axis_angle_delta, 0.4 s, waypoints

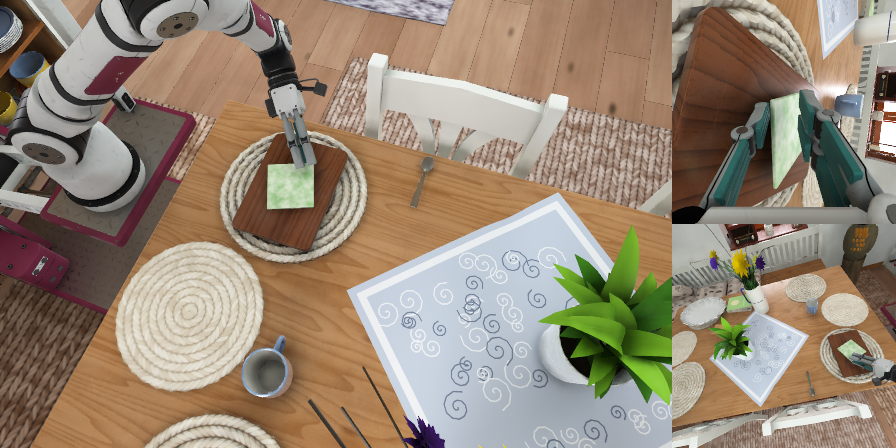R 734 175 844, 50 -67 -54, 18 -53 83, 29. Camera 1022 -261 1639, -20 36 -91, 93 35 -7

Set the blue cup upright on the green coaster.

position: -0.2 -0.3 2.6; rotation: 0.91 0.06 -0.41 14.8; gripper: 4.8
